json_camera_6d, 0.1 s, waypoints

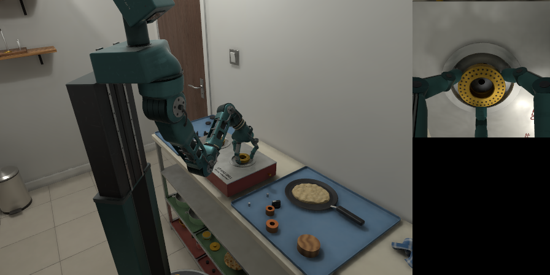R 170 89 1301, 6 89 45, -100 6 1, 64, tips 0 -40 152, 36 21 152, -34 20 152. Base. Camera 789, -7 -89 -46
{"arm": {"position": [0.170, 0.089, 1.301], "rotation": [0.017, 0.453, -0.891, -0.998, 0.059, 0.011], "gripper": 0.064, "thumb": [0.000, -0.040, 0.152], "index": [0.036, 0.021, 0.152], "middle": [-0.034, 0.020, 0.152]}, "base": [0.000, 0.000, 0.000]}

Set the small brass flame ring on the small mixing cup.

{"arm": {"position": [0.170, 0.089, 1.301], "rotation": [0.008, 0.452, -0.892, -0.998, 0.058, 0.020], "gripper": 0.066, "thumb": [0.000, -0.040, 0.152], "index": [0.037, 0.021, 0.152], "middle": [-0.035, 0.021, 0.152]}, "base": [0.000, 0.000, 0.000]}
